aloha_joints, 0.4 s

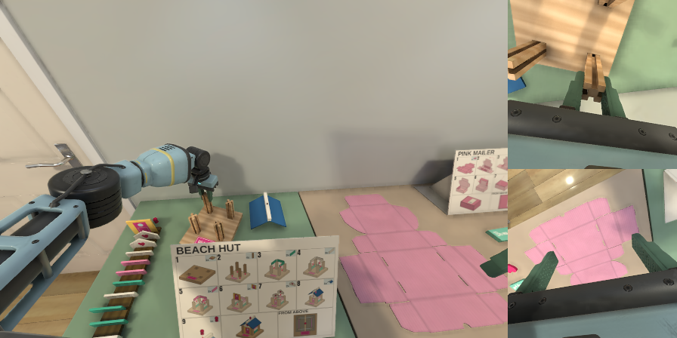R joints 11 80 28 122 92 -112 30, 323 -468 333, 1 -1 -100, 1 100 -1, 110. L joints 100 21 -105 46 97 -72 13, 636 253 116, 1 0 -100, 20 98 1, 25. Torso joints 469. Base. Head 5 38. Camera 157 7 661, 79 7 -61, 9 -100 0
[1.748, 0.371, -1.838, 0.797, 1.695, -1.249, 0.223, 0.22, 0.193, 1.401, 0.480, 2.135, 1.605, -1.955, 0.525, 1.00, 0.469, 0.000, 0.000, 0.000, 0.088, 0.663]

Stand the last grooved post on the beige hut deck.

[1.743, 0.369, -1.831, 0.792, 1.689, -1.249, 0.221, 0.00, 0.194, 1.401, 0.482, 2.136, 1.606, -1.956, 0.525, 1.00, 0.469, 0.000, 0.000, 0.000, 0.088, 0.663]
